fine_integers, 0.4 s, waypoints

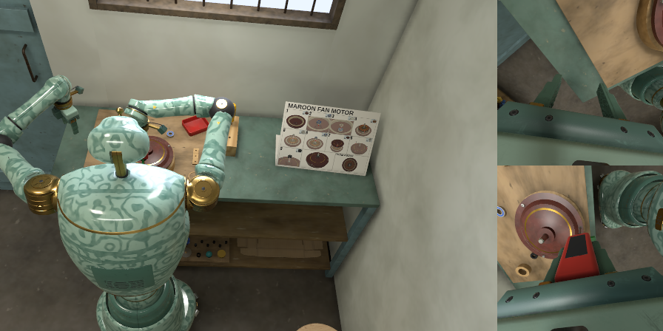R 378 -21 233, 1 0 -100, -100 -3 -1, 42. L 520 272 202, 1 0 -100, -76 -65 -1, 62. Base. Camera -710 -195 1547, 60 -14 -79, -8 -99 11
37820,-2121,23277,-22508,21850,-91,4185,52003,27189,20203,-28527,13100,-123,6199,0,0,0

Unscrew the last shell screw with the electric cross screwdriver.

37869,-2141,22606,-22515,21841,-43,3194,52098,27196,20179,-28530,13103,-112,6199,-3,0,0
